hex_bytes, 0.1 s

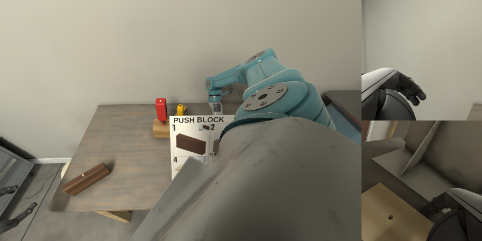R 198 605 485, 12 99 0, -2 0 -100, 96, tips 15 -12 123, 21 106 124, 4 107 125. L -474 476 103, 7 58 81, 67 58 -47, 58, tips 15 -10 124, 21 -83 126, 4 -83 125. Base. Head -55 49. Camera 629, 0 76 65, 100 0 0

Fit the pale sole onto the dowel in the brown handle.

7FC8008268017FF7F200080080080080080080080080080080080080080080080064F800800800800800800800800800800800800800800
